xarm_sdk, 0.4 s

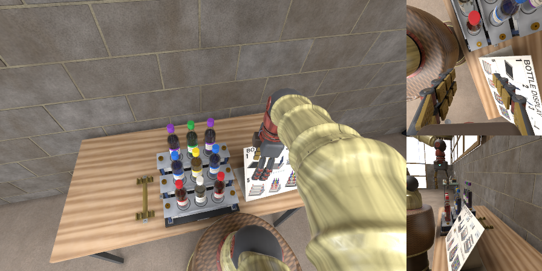R 227 -177 1150, 0 0 -100, 82 -57 0, 70. Base. Camera 38 153 1716, 55 -32 -77, -50 -87 0
arm.set_servo_cartesian([226.6, -177.1, 1150.5, -179.9, -0.1, 55.2])
arm.set_gripper_position(450)
base.move(0.0, 0.0, 0.0)

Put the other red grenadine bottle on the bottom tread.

arm.set_servo_cartesian([226.1, -179.0, 1150.4, -179.9, -0.1, 55.1])
base.move(0.0, -0.3, 0.0)
